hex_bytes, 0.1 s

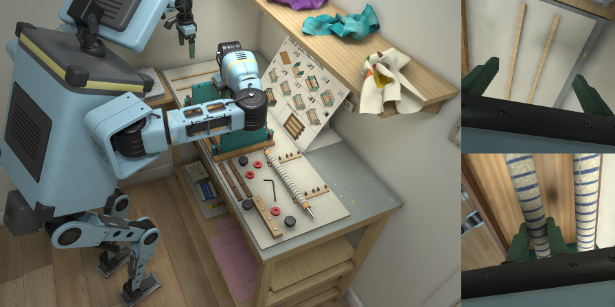R 17 856 1121, 1 100 -2, 91 0 40, 25. L -166 821 1443, 0 100 0, -45 0 89, 110. Base. Camera 992, 2 71 70, 100 -3 0

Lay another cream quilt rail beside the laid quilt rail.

7FE80281C800800800FFF80080080080080080000D800800800
